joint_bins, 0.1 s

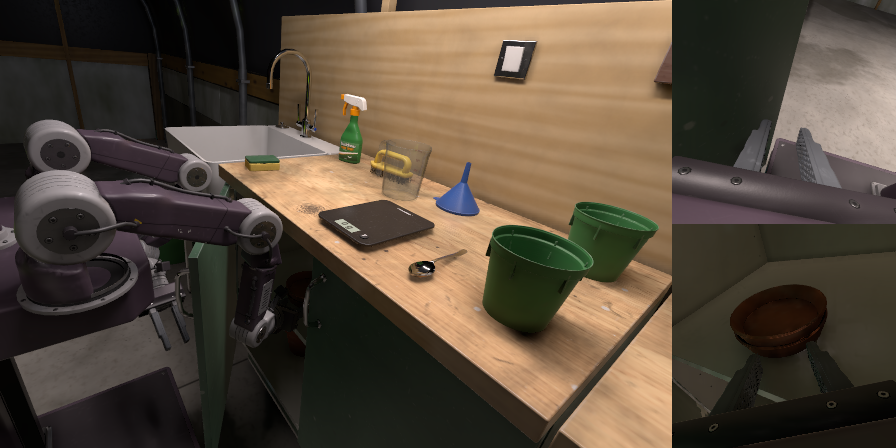R joints -2 99 91 151 74 -5, 529 -48 530, 77 50 -41, 54 -84 0, 55. L joints 5 101 122 115 66 -48, 208 -17 526, 8 -83 -56, -100 -9 0, 33. Torso joints 500. Camera 82 -741 1196, 57 70 -42, 80 -59 10

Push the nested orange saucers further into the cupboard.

127 128 126 129 127 129 128 128 128 128 128 128 128 76 128
